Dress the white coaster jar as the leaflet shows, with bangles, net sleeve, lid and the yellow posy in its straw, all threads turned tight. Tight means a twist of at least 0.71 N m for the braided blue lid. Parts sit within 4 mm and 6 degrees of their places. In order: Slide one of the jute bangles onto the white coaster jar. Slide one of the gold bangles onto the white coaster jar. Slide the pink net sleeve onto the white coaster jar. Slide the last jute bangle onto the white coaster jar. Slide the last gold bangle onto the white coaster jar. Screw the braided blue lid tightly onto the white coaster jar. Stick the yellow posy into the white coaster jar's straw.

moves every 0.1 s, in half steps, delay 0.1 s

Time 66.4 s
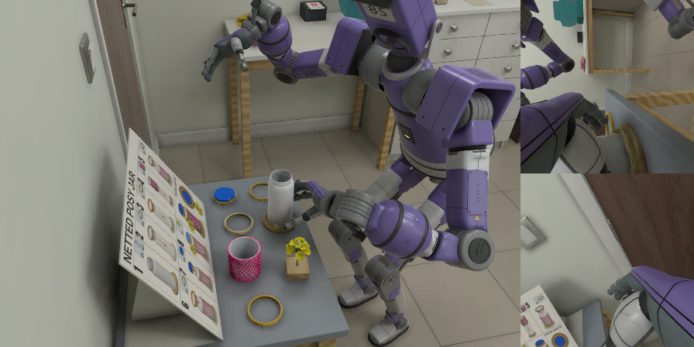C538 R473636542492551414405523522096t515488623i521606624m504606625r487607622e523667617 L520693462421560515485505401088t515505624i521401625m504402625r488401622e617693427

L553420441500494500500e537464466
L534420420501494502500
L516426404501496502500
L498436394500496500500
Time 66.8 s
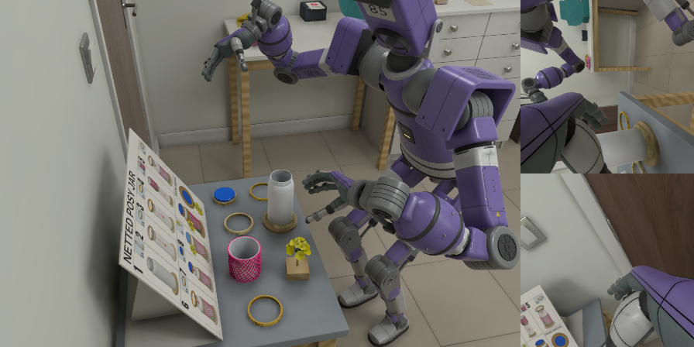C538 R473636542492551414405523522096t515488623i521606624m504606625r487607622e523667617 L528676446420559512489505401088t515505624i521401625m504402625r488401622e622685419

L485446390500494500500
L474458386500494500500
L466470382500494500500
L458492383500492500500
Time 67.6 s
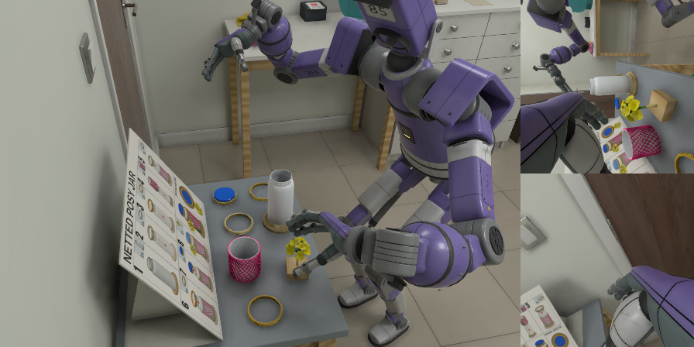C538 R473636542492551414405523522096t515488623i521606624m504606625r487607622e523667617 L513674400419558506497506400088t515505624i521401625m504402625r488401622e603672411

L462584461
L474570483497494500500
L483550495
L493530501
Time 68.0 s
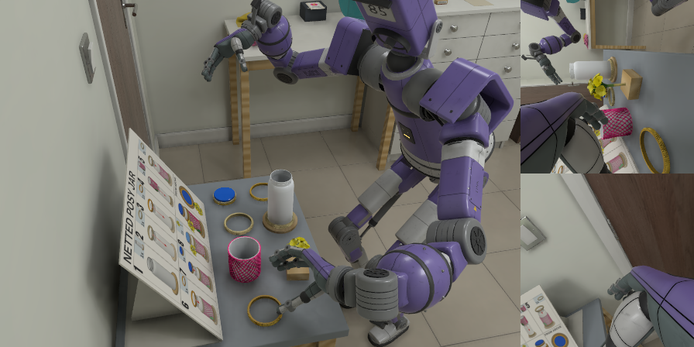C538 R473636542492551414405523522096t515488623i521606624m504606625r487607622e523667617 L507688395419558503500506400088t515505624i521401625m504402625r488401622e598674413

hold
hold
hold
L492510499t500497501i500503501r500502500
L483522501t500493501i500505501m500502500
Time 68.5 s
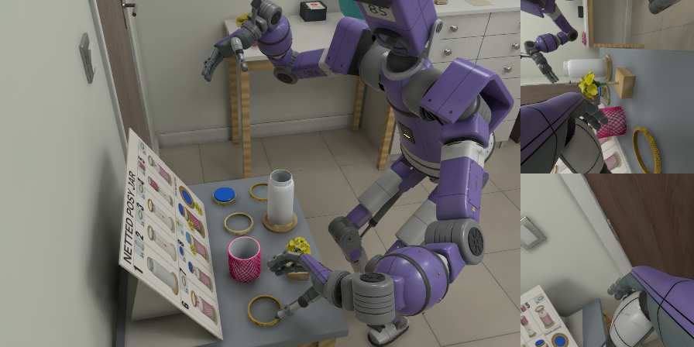C538 R473636542492551414405523522096t515488623i521606624m504606625r487607622e523667617 L507690395419558502501505400088t515504624i521402625m504402625r488401622e597674414

L476534501501500502500t500498500i500502500m500501500
L474542503t500496500i500502500m500501500
L478540502t500503500i500499500m500501500
L487534500t500502500
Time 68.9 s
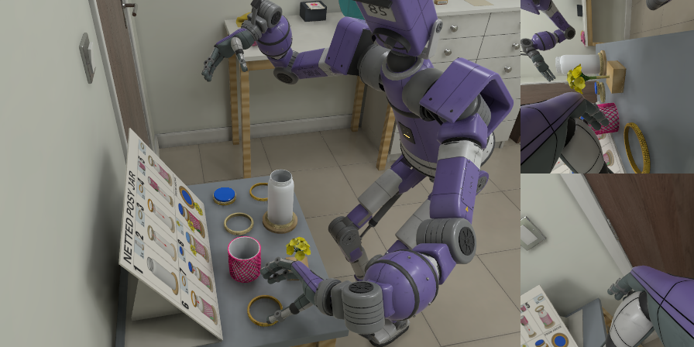C538 R473636542492551414405523522096t515488623i521606624m504606625r487607622e523667617 L502697395419558503500506400081t515500625i521405626m504403625r488403622e592675416

L494528499m500501500
L500526500
L500516500
hold
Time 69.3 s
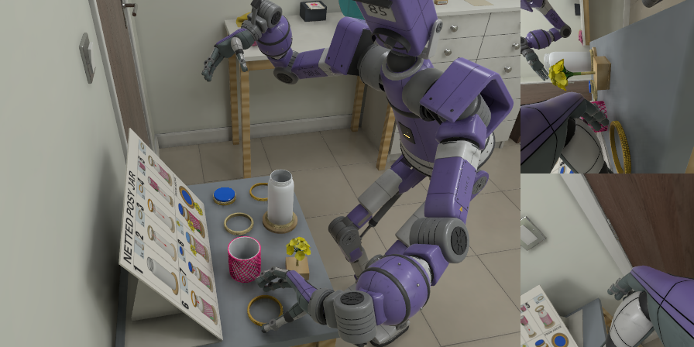C538 R473636542492551414405523522096t515488623i521606624m504606625r487607622e523667617 L501703395419558503501506400083t515502625i521404626m504404625r488403622e591676417

L500500500
Lt500499500i500502500m500503500r500503500
Lt500497500i500504500m500505500r500505500
Lm500505500r500505500
Lt500497500i500504500m500505500r500505500
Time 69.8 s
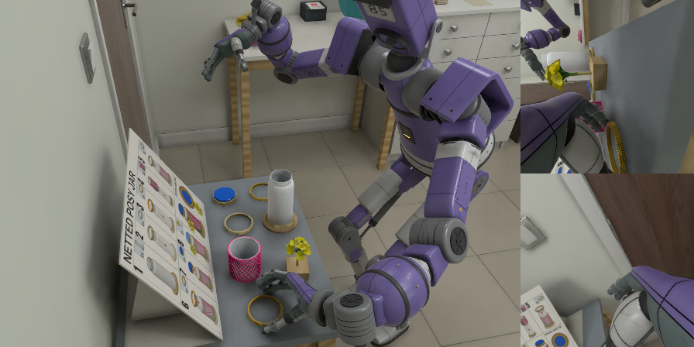C538 R473636542492551414405523522096t515488623i521606624m504606625r487607622e523667617 L501703395419558503501506400078t515500625i521407626m504407625r488407622e591676417

Lt500497500i500504500
hold
Lt500497500
Lt500498500i500501500m500501500r500505500
Lt500496500i500502500
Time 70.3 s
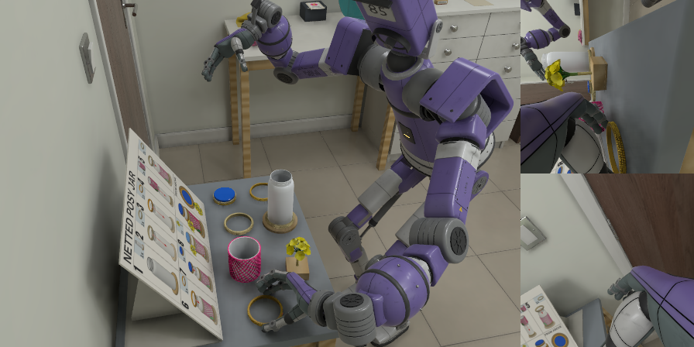C538 R473636542492551414405523522096t515488623i521606624m504606625r487607622e523667617 L501703395419558503501506400072t515498625i521410626m504411625r488411622e591676417

Lm500501500
Lt500496500i500504500m500502500r500502500
Lt501496500i500505500r500502500
Lm500502500
L500496500t501495500m500502500
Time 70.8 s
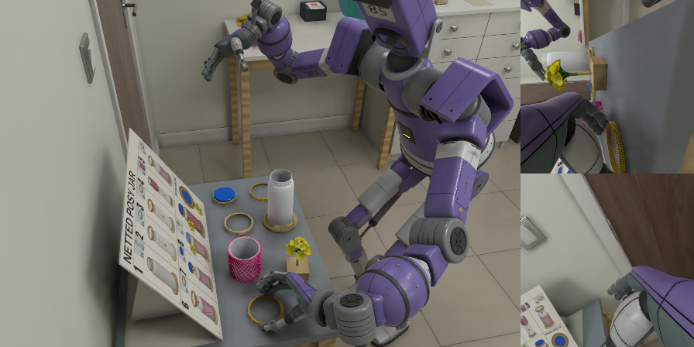C538 R473636542492551414405523522096t515488623i521606624m504606625r487607622e523667617 L501703395419558503501506400070t515497624i521410625m504413625r488417622e591676417

L498482501t500494500i500505500m500502500r500501500
L495464504t500495500i500504500
L491440515t500497500r500501500
L490422526t500498500i499503500
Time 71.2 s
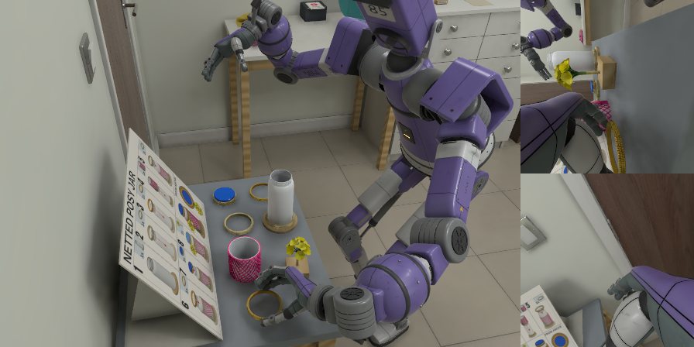C538 R473636542492551414405523522096t515488623i521606624m504606625r487607622e523667617 L499696396419558503501506400069t515497624i521410625m504415625r488418622e591675416

L493408543m500499500e514492489
L497400561t500498500
L507404576
L514414586t500498500i500502500
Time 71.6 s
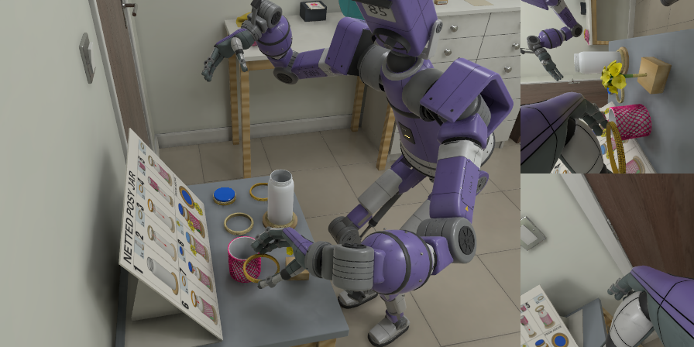C538 R473636542492551414405523522096t515488623i521606624m504606625r487607622e523667617 L499676408419558502501505400070t515497624i521410625m504414625r488418622e594674414

L519422595
L522432600
L527446609
L528460613t500499501
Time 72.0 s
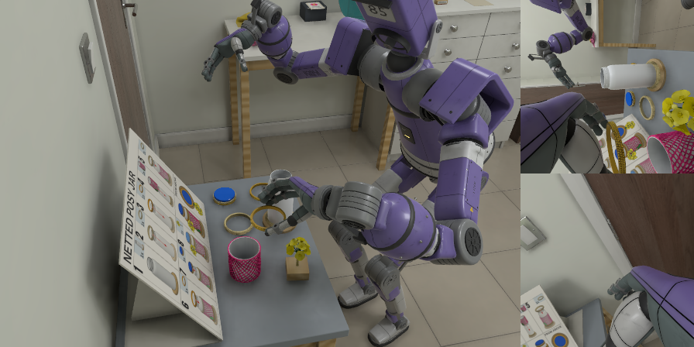C538 R473636542492551414405523522096t515488623i521606624m504606625r487607622e523667617 L504661430419558502501505400070t515497624i521410625m504414625r488418622e597675414

L528478616
L526494617
L523510609t500496500
L518518590t500493500i500504501m500501500
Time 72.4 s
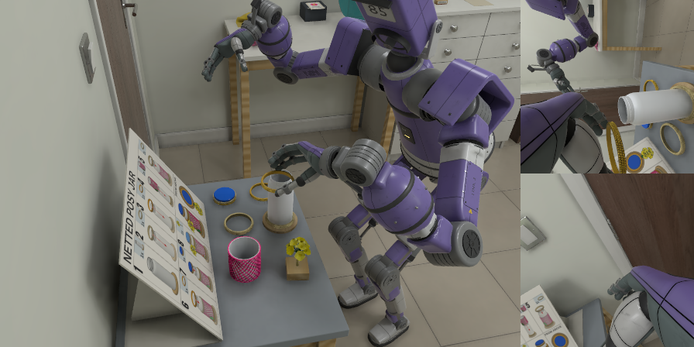C538 R473636542492551414405523522096t515488623i521606624m504606625r487607622e523667617 L509659454419558502501505400070t515498625i521410625m504414625r488418622e598679417

L512516570t500493500
L507510548500502500500i500505500
L503504523t500496500
Lt500497500
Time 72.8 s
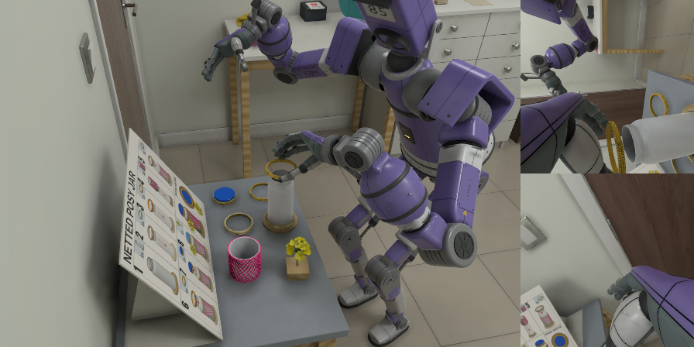C538 R473636542492551414405523522096t515488623i521606624m504606625r487607622e523667617 L511662465419558502501505400068t514496624i521410625m504415625r488418622e597682419

Lt500498500i500504500
Li500503500m500499500
L500502500t500498500
L499516498i500502500
L500530497
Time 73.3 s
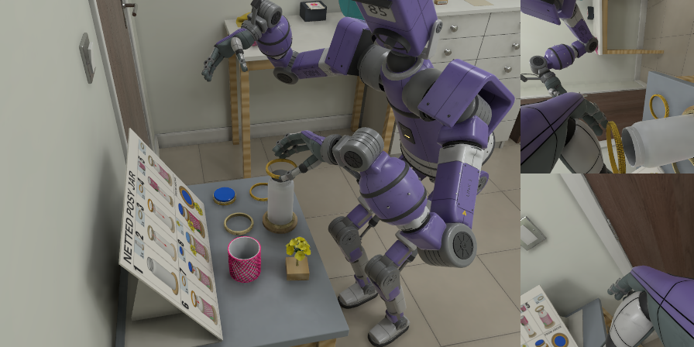C538 R473636542492551414405523522096t515488623i521606624m504606625r487607622e523667617 L511663465419558503500505400070t514498624i521411625m504414625r488418622e598683419

L500536497t500498500
L499538498
L500538500
L500536500
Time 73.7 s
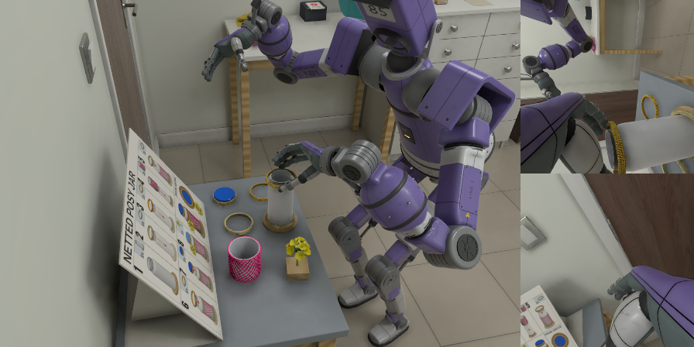C538 R473636542492551414405523522096t515488623i521606624m504606625r487607622e523667617 L511671464419558503500505400070t514498624i521410625m504414625r488418622e603686421

L500540500
L500554500
L500570500
L500584500
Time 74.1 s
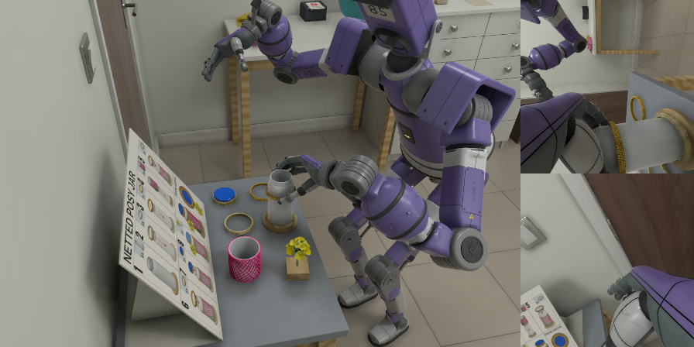C538 R473636542492551414405523522096t515488623i521606624m504606625r487607622e523667617 L511682464419558503500505400070t514498624i521410625m504414625r488418622e608690424

L502582499
L502570499
L500550500t501498501
L500532500t501499500i500501500
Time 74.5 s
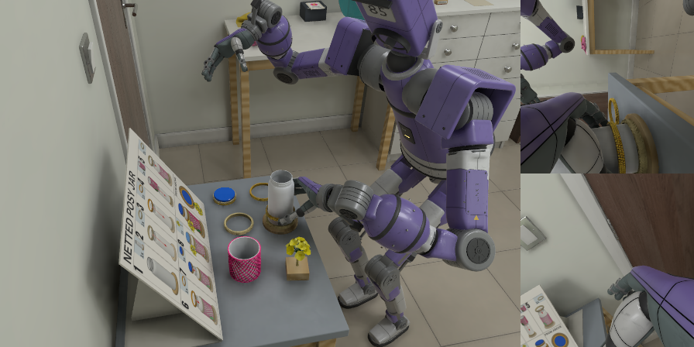C538 R473636542492551414405523522096t515488623i521606624m504606625r487607622e523667617 L511697464418558503500505400070t514498624i521411625m504414625r488418622e615694428

L500516500t500499500
Lt499500500i500499500r500499500
Lt499501500i500499500m500498500r500498500
Lt500502500i500498500m500497500r500497500
L500500500t500503500i500497500m500496500r500497500
